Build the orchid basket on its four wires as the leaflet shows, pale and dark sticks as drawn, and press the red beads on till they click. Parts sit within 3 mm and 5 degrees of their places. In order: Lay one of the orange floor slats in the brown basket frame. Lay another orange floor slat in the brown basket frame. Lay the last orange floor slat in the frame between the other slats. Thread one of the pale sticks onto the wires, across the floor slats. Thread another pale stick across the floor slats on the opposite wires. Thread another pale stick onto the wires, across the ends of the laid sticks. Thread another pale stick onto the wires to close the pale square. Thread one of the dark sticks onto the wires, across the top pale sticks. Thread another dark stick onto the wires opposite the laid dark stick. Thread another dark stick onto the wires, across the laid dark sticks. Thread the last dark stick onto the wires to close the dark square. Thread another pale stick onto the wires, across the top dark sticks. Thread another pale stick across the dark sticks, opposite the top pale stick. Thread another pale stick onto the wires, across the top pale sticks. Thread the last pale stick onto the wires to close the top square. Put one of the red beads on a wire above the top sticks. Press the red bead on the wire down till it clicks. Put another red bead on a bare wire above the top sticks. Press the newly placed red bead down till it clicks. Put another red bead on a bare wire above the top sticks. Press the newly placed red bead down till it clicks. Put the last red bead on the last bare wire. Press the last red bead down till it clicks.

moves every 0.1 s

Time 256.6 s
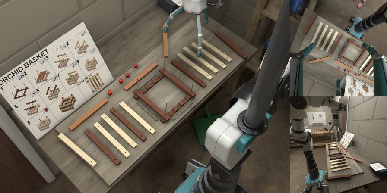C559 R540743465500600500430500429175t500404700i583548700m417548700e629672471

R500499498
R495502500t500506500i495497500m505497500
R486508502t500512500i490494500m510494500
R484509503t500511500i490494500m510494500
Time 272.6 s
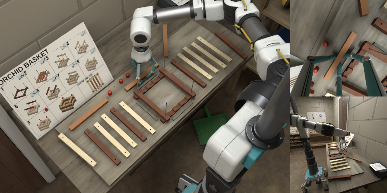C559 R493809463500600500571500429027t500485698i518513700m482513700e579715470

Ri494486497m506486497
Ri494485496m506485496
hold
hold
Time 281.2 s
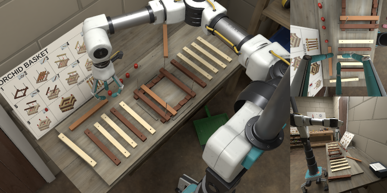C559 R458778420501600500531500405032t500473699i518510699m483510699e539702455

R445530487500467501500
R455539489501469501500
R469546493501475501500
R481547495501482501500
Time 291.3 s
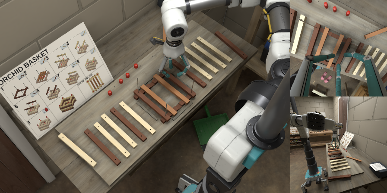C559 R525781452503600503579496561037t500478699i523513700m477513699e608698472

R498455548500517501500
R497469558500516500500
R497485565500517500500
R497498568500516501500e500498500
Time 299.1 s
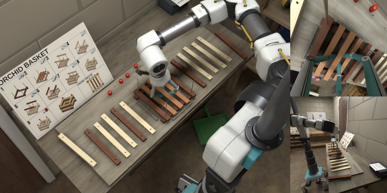C559 R518805439517597516569477569026t500484698i518511700m482511700e579709471

R503503501492500508500
R504502503489500511500
R505503503490500510500
R503502502493500507500
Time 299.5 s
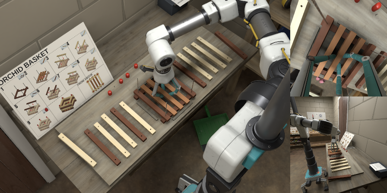C559 R518806439506600505571492570026t500483698i518510699m483511700e590709472

hold
hold
hold
R500497498502500497500
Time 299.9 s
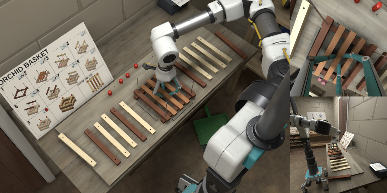C559 R518806439503600502571496571026t500483698i518510699m483511700e594709472

R499493498505500495500
R499489498507500494500
R499487498507500494500
R500489498505500496500
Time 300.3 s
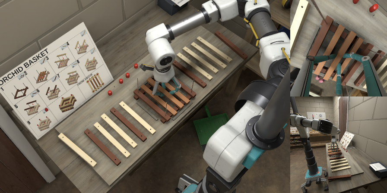C559 R518803440509599509570487570026t500483698i518510699m482511700e588707472

hold
R500498499501500499500
hold
hold
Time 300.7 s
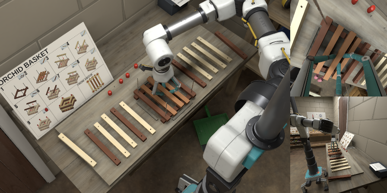C559 R518802440511599511570484570026t500483698i518510699m482511700e586707472

hold
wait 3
R500500498501500499500
R499502497502500497500
R498504497502500495500
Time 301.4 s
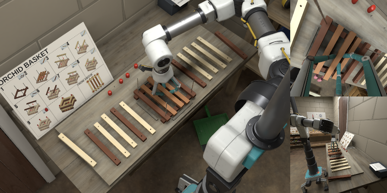C559 R518803440512599512570483570026t500483698i518510699m482511700e584707472

R497505496502501495500
R498506496
R499505497
R502504499496500505500
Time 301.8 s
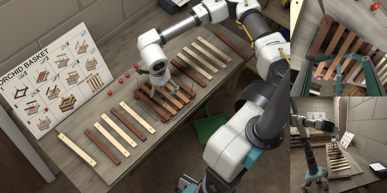C559 R518805439517598513569479569026t500483698i518510699m482511700e580709471

R503503501491500510500
R504502502489500511500
R504502503491500509500
R501501501495500506500
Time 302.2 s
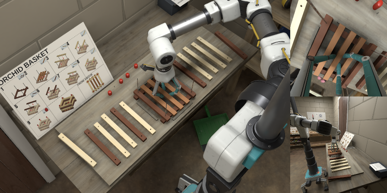C559 R518806439506600502571494570026t500483698i518510699m482511700e592710472

hold
R500499499
hold
hold
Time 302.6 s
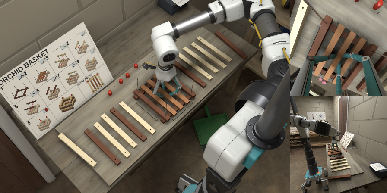C559 R518807440503600501571497570026t500483698i518510699m482511700e595710472

Rt500495502i508505500m492505500
Rt500492503i507504500m493504500
Rt500490503i508504500m492504500
Rt500497501i504502500m496502500
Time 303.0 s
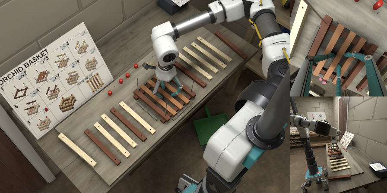C559 R518807440503600501571497570042t500476701i525515699m475515700e595710472

Rt500502499i501500500m499500500
Rt500506497i498499500m502499500
Rt500506497m502499500
Rt500502499i499500500
Rt500499501
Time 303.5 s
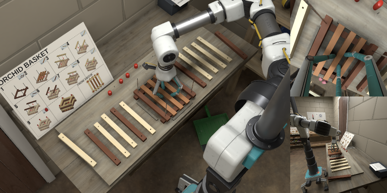C559 R518807440503600501571497570037t500481699i524514699m476514700e594710472

Rt500498502
hold
Rt500501500
Rt500501499m499500500
R500498498
R500493498
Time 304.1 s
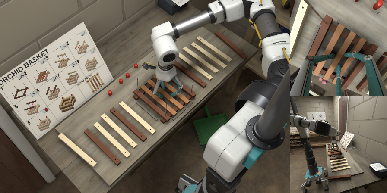C559 R518807440503600501571497570039t500480699i524514699m475514700e595710472

R499485498
R496472495
R491461490i501500500
R480458480e481483502
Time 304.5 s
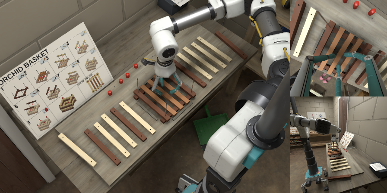C559 R516796438503600501571498570039t500480699i525514699m475514700e594707472

R468462470500499501500e466486500
R458474461e450492496
R453486456500500501500
R452500455500500501500
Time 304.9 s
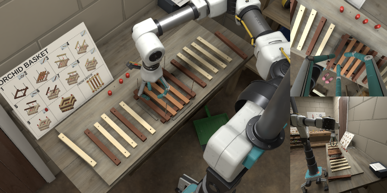C559 R501788424502600501571498571039t500480699i525514699m475514700e577703471

R455512458499500502500
R466525467
R477532477
R489530487
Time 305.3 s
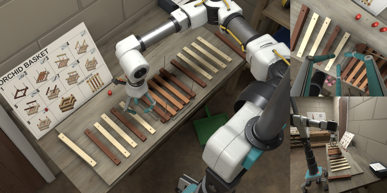C559 R489797413501600500571500571039t500480699i525514699m475514700e560709465

R496522494
R499512498
hold
hold
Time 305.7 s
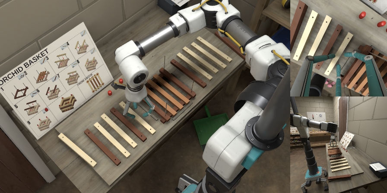C559 R489802413500600500571500571039t500480699i525514699m475514700e559712464

hold
R501505499t500493500i499499500m501499500
R501512499
R501517498
R501516498m501500500
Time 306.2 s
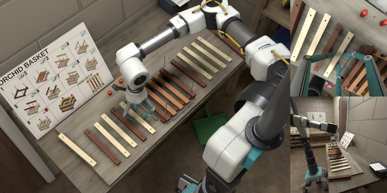C559 R489806413500600500571500571042t500473699i524513699m476514700e559714464

R501511498t500499500
hold
hold
hold
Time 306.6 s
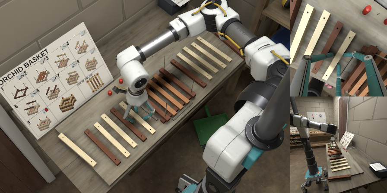C559 R489809413500600500571500571042t500472699i524513699m476514700e559716463

Rt500507501i493497501m507496500
Rt500511499
Rt500512498i495497500m505497500
Rt500513497
